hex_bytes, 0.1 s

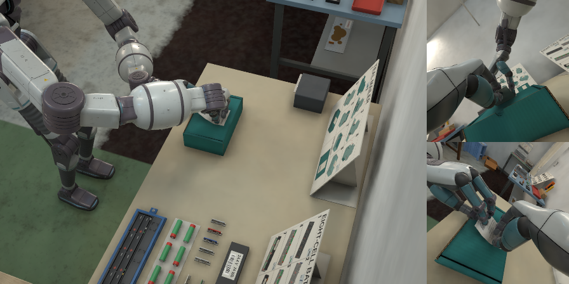R -25 1436 1227, 1 100 0, 32 0 95, 7, tips 22 44 153, 30 71 154, 6 72 154. L -84 1422 1263, 82 50 -29, -47 87 16, 0, tips 22 -51 151, 30 -65 154, 6 -66 154. Base. Camera 2352, -2 79 61, 100 3 0

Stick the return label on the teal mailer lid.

800800800800800800ED98008008008008008008008008007FE7FB7FF800800800FFF7FE80380C800800800800800800800800800
